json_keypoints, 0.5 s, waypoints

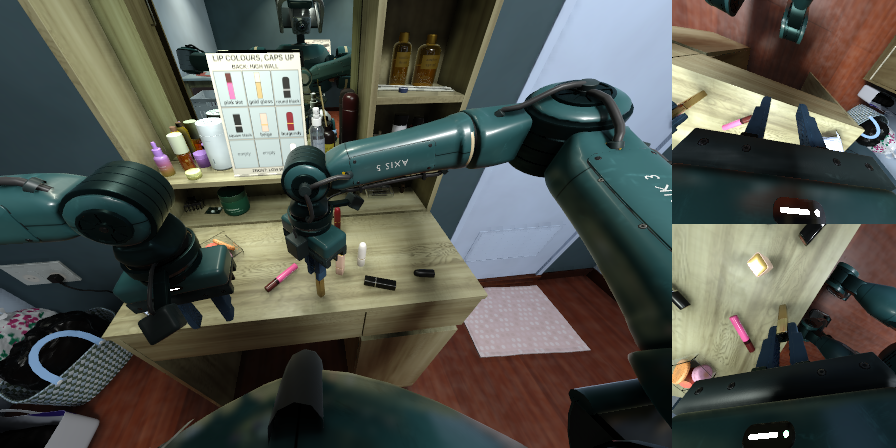R 385 -5 853, -1 -1 -100, -77 -64 1, 13. L 298 158 882, 0 -1 -100, -13 99 -1, 36. Base. Head -7 41. Camera 113 -10 1210, 75 -9 -66, -12 -99 0
{"right": {"points": [386.1, -4.0, 973.2, 398.1, 5.7, 853.1, 372.6, -15.4, 853.4]}, "left": {"points": [298.8, 158.6, 1002.0, 294.9, 185.5, 881.8, 302.0, 129.6, 882.3]}, "base": [0.0, 0.0, 0.000], "head": [-0.119, 0.720]}

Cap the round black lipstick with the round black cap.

{"right": {"points": [386.2, -3.9, 973.0, 404.0, 10.5, 852.8, 366.8, -20.2, 853.3]}, "left": {"points": [298.9, 158.4, 1002.2, 294.5, 188.7, 881.9, 302.5, 125.9, 882.4]}, "base": [-0.2, -0.1, 0.000]}
